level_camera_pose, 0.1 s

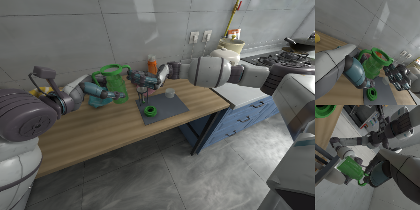R -99 200 376, -92 -33 -20, 22 -3 -98, 3, tips 21 44 153, 29 67 154, 6 68 154. L -164 246 348, 75 47 47, 53 0 -85, 60, tips 22 -13 153, 30 -94 154, 6 -94 155. Base. Camera 428, 0 69 72, 100 0 0
R475550344408467480522497402003t500500500i500500500m500500500 L459562337575547547553500415060t500500500i500500500m500500500 B500500500

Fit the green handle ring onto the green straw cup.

R475551344408467480522497402000t503525491i500484493m500492496 L459562337575547547553500415046t501472496i500517497m500511498
